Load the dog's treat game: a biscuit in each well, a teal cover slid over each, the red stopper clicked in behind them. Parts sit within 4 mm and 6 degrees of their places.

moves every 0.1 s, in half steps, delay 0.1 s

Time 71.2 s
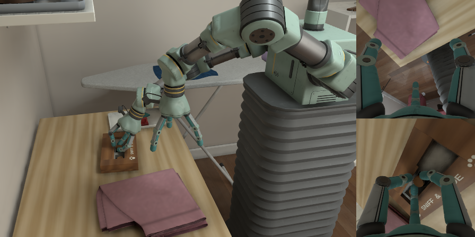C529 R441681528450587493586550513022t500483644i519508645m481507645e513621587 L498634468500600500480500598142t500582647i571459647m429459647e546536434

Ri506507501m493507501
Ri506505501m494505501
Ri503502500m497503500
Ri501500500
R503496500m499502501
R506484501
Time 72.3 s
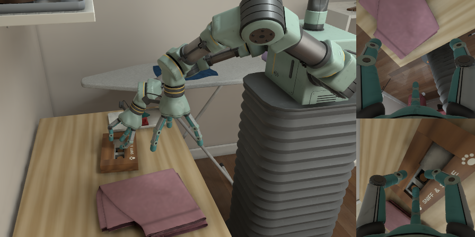C529 R442675528450587493586550513043t500471647i526515646m474515647e513618589 L498634468500600500480500598142t500582647i571459647m429459647e546536434

hold
hold
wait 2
R495500512505500493500t500496500i503502500m497502500
R485504523510502487500t500491500i507504500m492504500
R474510535517502480500
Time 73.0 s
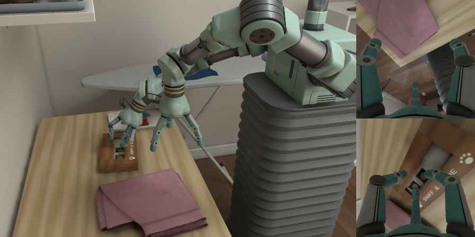C529 R442674528451587493586550513044t500470647i526515647m475515647e512617590 L498634468500600500480500598142t500582647i571459647m429459647e546536434

R474516535519502476500
R482524528517500480500
R490530516511500485500
R498532507
R503526503
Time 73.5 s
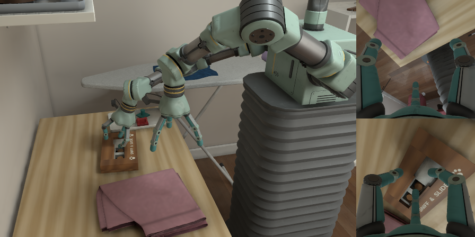C529 R438678535464593504592535517059t500462647i533519647m467519647e510614582 L497634468500600500480500598142t500582647i571459647m429459647e546536434

R503516500
hold
R501502502m500502500
hold
R500500503m499503500
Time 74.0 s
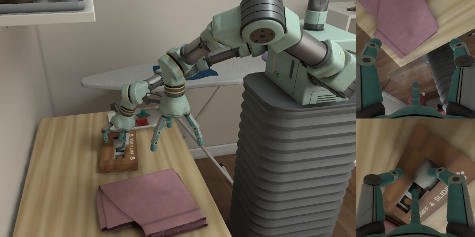C529 R438682535465594504592534517058t500462647i533519647m468517646e510616579 L498634468500600500480500598142t500582647i571459647m429459647e546535434

Rm498504500
R498500501
R498500501
R498500501
R498500501m497503501
